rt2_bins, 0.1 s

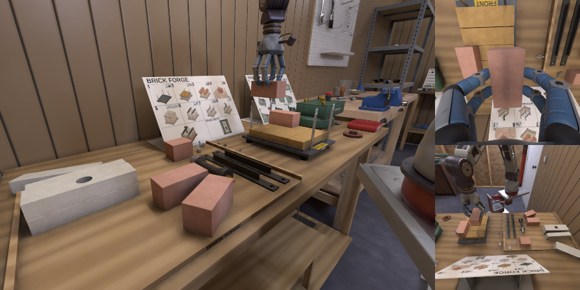R 567 -498 1068, 0 0 -100, 51 86 0, 50, tips 18 -34 146, 18 32 146, -18 32 146, -18 -34 146. Base. Camera 501 288 1096, 30 -89 -34, -95 -32 -1

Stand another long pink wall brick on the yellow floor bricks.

0 128 128 128 128 128 128 183 128 128 128 128 128 128 128 128 128 128 128 128 128 128 128
